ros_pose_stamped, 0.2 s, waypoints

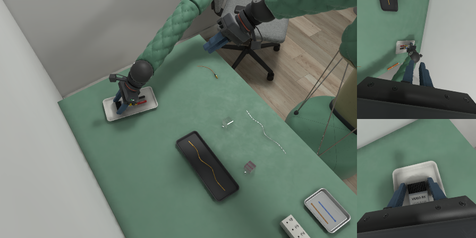R 1118 -383 20, 60 -12 -79, -18 -98 1, 56. L 800 -196 350, 74 -25 -62, 62 -7 78, 15. Camera 1210 408 1070, -23 -49 -84, -88 48 -4
right_pose: {position: {x: 1.1179, y: -0.3829, z: 0.0198}, orientation: {x: 0.943, y: -0.083, z: 0.321, w: 0.033}}
right_gripper: {position: 0.0557}
left_pose: {position: {x: 0.7996, y: -0.1957, z: 0.3496}, orientation: {x: 0.695, y: 0.572, z: 0.231, w: 0.370}}
left_gripper: {position: 0.0148}

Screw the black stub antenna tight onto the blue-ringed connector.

right_pose: {position: {x: 1.1180, y: -0.3830, z: 0.0203}, orientation: {x: 0.942, y: -0.084, z: 0.324, w: 0.032}}
right_gripper: {position: 0.0558}
left_pose: {position: {x: 0.7996, y: -0.1958, z: 0.3498}, orientation: {x: 0.695, y: 0.572, z: 0.231, w: 0.370}}
